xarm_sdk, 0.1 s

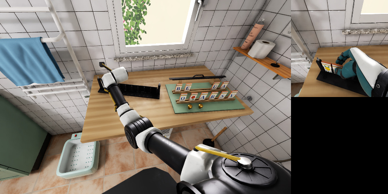R 752 -115 86, 40 45 -80, 80 -60 6, 13, tips 14 33 124, 23 61 125, 6 61 125, -10 41 61, -21 39 55. Base. Camera 90 -40 570, 62 -33 -72, -45 -89 2
arm.set_servo_cartesian([751.9, -114.5, 86.4, 175.8, -37.0, 55.6])
arm.set_gripper_position(117)
arm.move_thumb(14.5, 32.6, 124.2)
arm.move_index(23.5, 60.5, 125.3)
arm.move_middle(6.4, 61.2, 125.3)
arm.move_ring(-10.1, 41.4, 61.0)
arm.move_little(-21.5, 39.0, 55.5)
base.move(0.0, 0.0, 0.0)

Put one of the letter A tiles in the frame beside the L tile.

arm.set_servo_cartesian([752.0, -114.4, 86.5, 175.8, -37.0, 55.6])
arm.set_gripper_position(116)
arm.move_thumb(14.5, 32.1, 124.2)
arm.move_index(23.4, 60.6, 125.3)
arm.move_middle(6.3, 61.4, 125.1)
arm.move_ring(-10.1, 40.7, 64.5)
arm.move_little(-21.5, 39.2, 59.0)
base.move(0.0, 0.1, 0.0)
